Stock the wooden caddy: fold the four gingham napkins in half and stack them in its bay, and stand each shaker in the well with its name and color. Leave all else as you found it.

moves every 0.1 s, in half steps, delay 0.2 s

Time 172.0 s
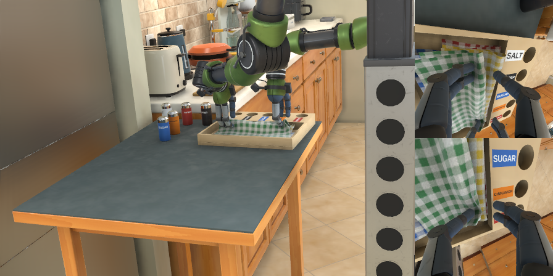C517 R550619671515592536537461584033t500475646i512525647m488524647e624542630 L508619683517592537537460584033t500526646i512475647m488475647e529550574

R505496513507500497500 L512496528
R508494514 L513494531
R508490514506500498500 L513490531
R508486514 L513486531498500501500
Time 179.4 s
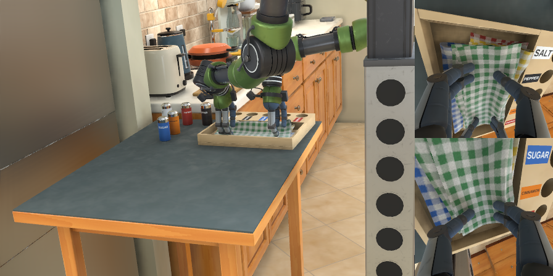C517 R545623661513595530538468587032t500475645i512525647m488524647e625543639 L507623673511596525539472588033t500526646i512476647m488476647e531551569

R501494497t500489500i500508500m500509500 L502496499
R501488497t500485500i500511500m500511500 L502490499
R502478499501500502500t500484500 L502478499501500502500
R503468501t500489500 L500466500
R503458503502502504500t500497500i500502500 L500454500
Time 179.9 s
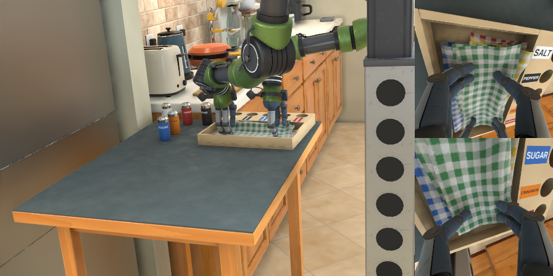C517 R545622661513595530538468587053t500463645i512533647m488533647e626543639 L507622673511596525539473588033t500526646i512476647m488476647e531552569

R504452505502506504500t500503500 L500446496501500502500
R500450511498514505500t500505500 L494438481499500503500
R495448519497520508500 L487434464497500503500
R485446532495524509500t500503500 L479434446494500502500
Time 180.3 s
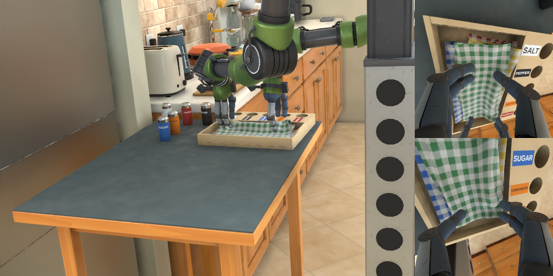C517 R545615662512595529542469585057t500461645i512535647m488535647e628542637 L507614672510596525539473588033t500526646i512476647m488476647e532552566

R475446543496524510500 L475440430
R464450554495522509500 L473450425494500502500
R456456562497520508500 L474460426493500503500
R449462565497520508500 L477466429491500504500
